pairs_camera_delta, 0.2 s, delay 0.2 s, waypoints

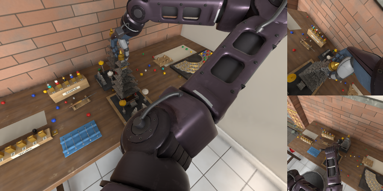R -83 -149 485, 1 66 75, -74 -50 45, 33, tips 12 16 104, 20 61 105, 5 62 105, -9 34 54, -19 34 47. Base. Head -75 49. Camera 1328, 0 -66 -75

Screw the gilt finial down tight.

position x=+0 y=-1 z=+1 rotation rx=+0.1 ry=-33.7 rz=-39.0 grip=-6 thumb thumb_x=+0 thumb_y=+5 thumb_z=+0 index index_x=+0 index_y=-5 index_z=+0 middle middle_x=+0 middle_y=-5 middle_z=+0 ring ring_x=+0 ring_y=+0 ring_z=+1 little little_x=+1 little_y=+0 little_z=+3 | base forward=+0 left=+0 turn_left=+0.0
